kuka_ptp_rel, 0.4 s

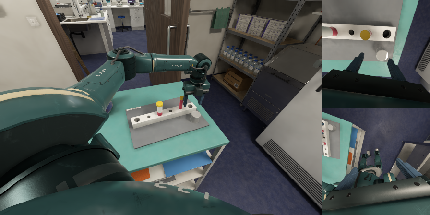R joints 162 34 -115 91 -32 110 -126, 310 -168 555, 0 0 -100, 0 -100 0, 110. L joints 85 40 -93 74 -92 83 -94, 559 263 130, 1 0 -100, 78 -62 1, 68. Torso joints 477. Base. Head 42 43. Camera 91 55 551, 54 49 -68, 67 -74 0

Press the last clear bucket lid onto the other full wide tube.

R: PTP_REL {A1 0.00, A2 0.08, A3 -0.02, A4 0.04, A5 -0.03, A6 0.00, A7 -0.02}
L: PTP_REL {A1 -3.43, A2 -5.36, A3 -0.45, A4 -6.03, A5 -0.81, A6 -3.34, A7 -0.74}
